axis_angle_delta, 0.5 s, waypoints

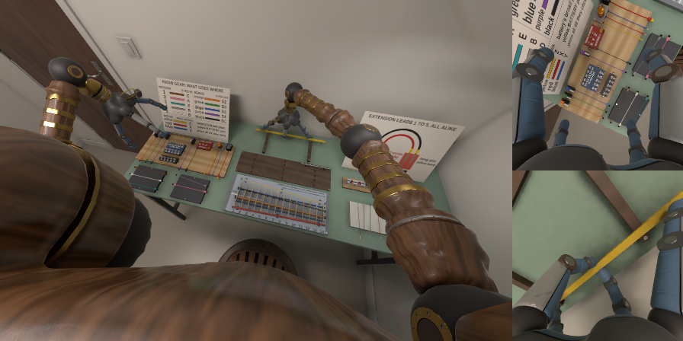R 834 32 847, 0 0 -100, 100 2 0, 10, tips 0 -15 179, 141 0 162, 0 15 180, -139 0 163. L 520 633 1063, 21 -27 -94, -37 -91 18, 195, tips 0 110 179, 110 0 179, 0 -110 179, -110 0 179. Base. Camera 102 21 1635, 48 12 -87, 25 -97 0

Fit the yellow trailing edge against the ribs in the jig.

right position: 0.0 0.0 3.1; gripper: 0.0; thumb: 0.0 0.3 -0.1; index: 0.0 0.0 0.0; middle: 0.0 -0.4 -0.2; ring: 0.2 0.0 0.2
left position: 0.0 0.0 0.0
base: 0.0 0.0 0.0
